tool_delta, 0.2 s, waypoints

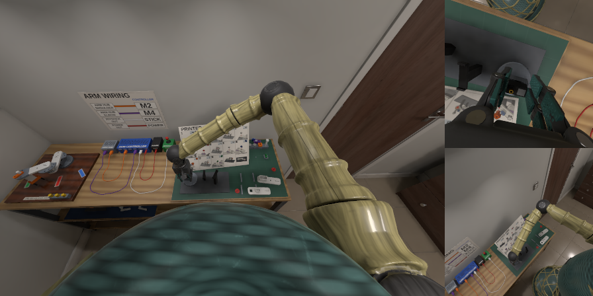R -213 795 398, 1 100 0, -100 1 -3, 39. Head 4 52. Camera 883, 0 79 61, 100 0 0

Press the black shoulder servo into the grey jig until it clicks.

R500500509500500500490 E501500
